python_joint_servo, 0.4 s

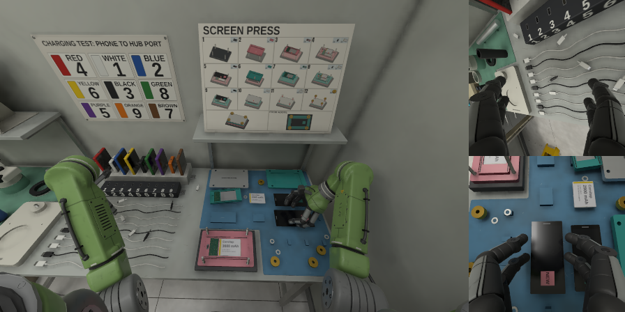R joints 19 -21 88 44 107 -164 68, 462 -206 51, -2 50 -87, 100 2 0, 58, tips 18 -37 146, 18 37 146, -18 38 147, -18 -38 147. L joints 33 -24 81 75 114 133 161, 417 504 131, 19 47 -86, -26 -82 -51, 126, tips 18 74 147, 18 -74 146, -18 -74 146, -18 74 147. Torso joints 599. Base. Camera 116 3 653, 74 3 -67, 4 -100 0
right.servo_j([0.337, -0.366, 1.530, 0.767, 1.864, -2.869, 1.182])
right.gripper.move(0.058)
right.move_thumb(0.018, -0.037, 0.146)
right.move_index(0.018, 0.037, 0.146)
right.move_middle(-0.018, 0.038, 0.147)
right.move_ring(-0.018, -0.038, 0.147)
left.servo_j([0.581, -0.423, 1.418, 1.307, 1.984, 2.319, 2.813])
left.gripper.move(0.126)
left.move_thumb(0.018, 0.074, 0.147)
left.move_index(0.018, -0.074, 0.146)
left.move_middle(-0.018, -0.074, 0.146)
left.move_ring(-0.018, 0.074, 0.147)
torso.move(0.599)
base.move(0.000, 0.000, 0.000)

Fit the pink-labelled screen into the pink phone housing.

right.servo_j([0.338, -0.363, 1.449, 0.841, 1.825, -2.829, 1.138])
right.gripper.move(0.059)
right.move_ring(-0.018, -0.038, 0.146)
left.move_middle(-0.018, -0.074, 0.147)
